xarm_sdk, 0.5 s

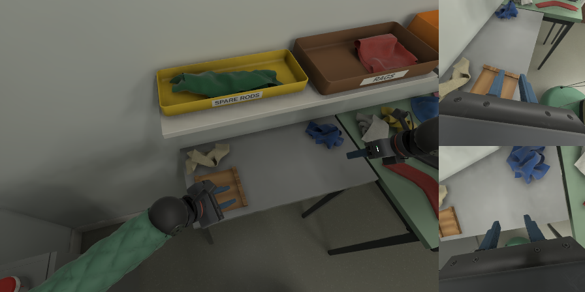R 638 -271 171, 35 19 -92, 0 -98 -20, 51. L 607 158 147, 28 -74 -62, -96 -22 -17, 31. Base. Camera 417 211 748, 52 -9 -85, -21 -98 -3
right.set_servo_cartesian([637.5, -271.2, 171.2, -167.7, -19.9, -4.0])
right.set_gripper_position(393)
left.set_servo_cartesian([606.9, 158.4, 147.0, -164.4, -50.3, -89.3])
left.set_gripper_position(238)
base.move(0.0, 0.0, 0.0)

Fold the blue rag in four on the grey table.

right.set_servo_cartesian([683.5, -296.4, 143.6, -169.2, -23.7, -9.3])
left.set_servo_cartesian([607.1, 158.5, 146.5, -164.4, -50.3, -89.3])
base.move(-0.1, 0.0, 0.0)
